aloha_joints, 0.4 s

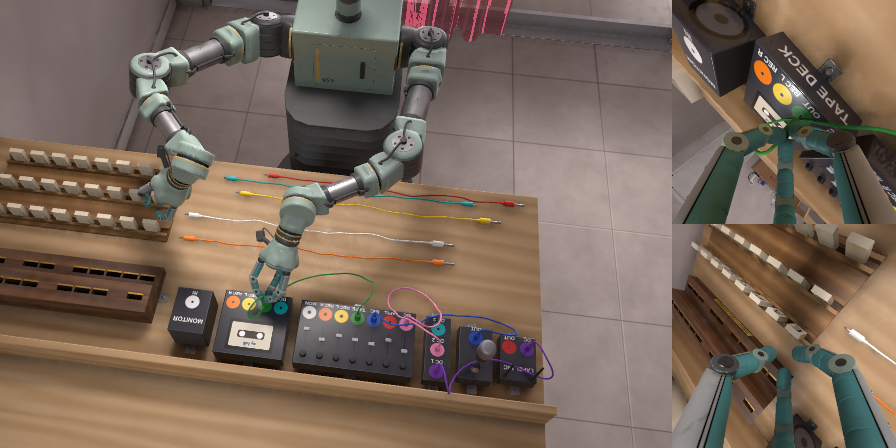R joints 112 42 -105 85 134 -141 -2, 554 -407 157, 3 -53 -85, -5 85 -53, 22, tips 0 -19 147, 17 9 146, -16 9 147. L joints 94 -2 -94 57 81 -63 66, 731 -115 95, 65 -27 -71, -67 24 -71, 4, tips 0 15 146, 7 -2 143, -7 -2 143. Torso joints 225. Base. Camera 1319 105 1511, -49 -5 -87, -12 99 1
[1.635, -0.036, -1.646, 0.995, 1.414, -1.097, 1.153, 0.03, 0.000, 0.015, 0.146, 0.007, -0.002, 0.143, -0.007, -0.002, 0.143, 1.947, 0.735, -1.840, 1.480, 2.341, -2.464, -0.043, 0.15, 0.000, -0.019, 0.147, 0.017, 0.009, 0.146, -0.016, 0.009, 0.147, 0.225, 0.000, 0.000, 0.000]

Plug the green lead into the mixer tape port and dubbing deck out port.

[1.610, -0.031, -1.658, 1.010, 1.382, -1.082, 1.173, 0.00, 0.000, 0.015, 0.146, -0.003, 0.000, 0.137, 0.002, -0.001, 0.138, 1.945, 0.734, -1.839, 1.477, 2.339, -2.463, -0.046, 0.15, 0.000, -0.019, 0.147, 0.016, 0.009, 0.147, -0.016, 0.010, 0.146, 0.225, 0.000, 0.000, 0.000]
